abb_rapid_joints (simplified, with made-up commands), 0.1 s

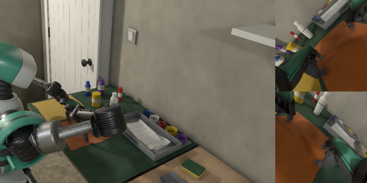R joints -57 146 58 129 54 -62 102, 426 -33 15, -2 4 -100, 99 12 -1, 27, tips 15 21 124, 15 83 125, 6 43 74, -10 40 66, -21 39 60. L joints 91 70 -93 135 50 -64 64, 435 159 14, -1 -3 -100, -98 20 1, 22, tips 15 -20 124, 16 -70 124, 6 -44 69, -10 -40 61, -21 -40 55. Torso joints 224. Base. Camera -171 -977 850, 61 66 -44, 77 -63 11
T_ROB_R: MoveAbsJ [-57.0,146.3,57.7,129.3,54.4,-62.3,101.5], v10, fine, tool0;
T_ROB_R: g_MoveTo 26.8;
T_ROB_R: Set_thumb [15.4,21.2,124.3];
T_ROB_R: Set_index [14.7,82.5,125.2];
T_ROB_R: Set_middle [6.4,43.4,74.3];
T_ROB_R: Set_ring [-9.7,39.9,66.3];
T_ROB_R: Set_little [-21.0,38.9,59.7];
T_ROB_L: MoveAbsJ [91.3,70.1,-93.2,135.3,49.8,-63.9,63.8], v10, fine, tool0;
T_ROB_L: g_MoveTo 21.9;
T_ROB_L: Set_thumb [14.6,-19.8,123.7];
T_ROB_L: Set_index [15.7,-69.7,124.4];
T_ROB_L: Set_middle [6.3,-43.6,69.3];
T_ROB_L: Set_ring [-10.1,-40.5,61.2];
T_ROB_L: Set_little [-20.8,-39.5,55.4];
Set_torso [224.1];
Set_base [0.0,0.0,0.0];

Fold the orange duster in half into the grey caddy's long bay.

T_ROB_R: MoveAbsJ [-57.3,146.6,57.5,128.8,54.9,-62.0,101.1], v30, fine, tool0;
T_ROB_R: g_MoveTo 23.7;
T_ROB_R: Set_thumb [14.9,23.7,124.2];
T_ROB_R: Set_index [15.5,82.0,125.5];
T_ROB_R: Set_middle [6.4,43.1,74.6];
T_ROB_R: Set_ring [-9.7,39.8,66.3];
T_ROB_R: Set_little [-20.8,38.8,59.7];
T_ROB_L: MoveAbsJ [91.0,70.1,-93.4,135.1,49.2,-63.6,63.9], v30, fine, tool0;
T_ROB_L: g_MoveTo 7.2;
T_ROB_L: Set_thumb [16.2,-32.0,122.1];
T_ROB_L: Set_index [16.7,-62.3,123.4];
T_ROB_L: Set_middle [6.3,-43.6,66.3];
T_ROB_L: Set_ring [-10.2,-40.5,59.4];
T_ROB_L: Set_little [-20.8,-39.5,53.4];
Set_base [0.1,0.0,0.0];
